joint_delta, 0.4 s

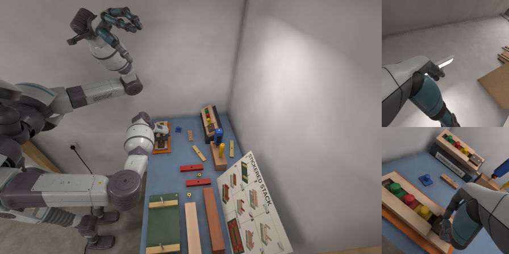R joints 103 6 -96 98 46 -81 89, 624 263 64, -12 2 -99, 98 17 -11, 0, tips 24 45 134, 28 67 136, 8 55 81. L joints 103 33 -17 125 56 -77 25, 615 84 756, 71 -46 -54, -38 40 -83, 119, tips 21 14 152, 30 -130 154, 6 -130 154. Torso joints 453. Base. Camera 757 -544 962, 6 71 -70, 99 -10 -1

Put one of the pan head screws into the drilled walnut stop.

R494500497498493503502500t501504498i501496498m500500500 B500500500
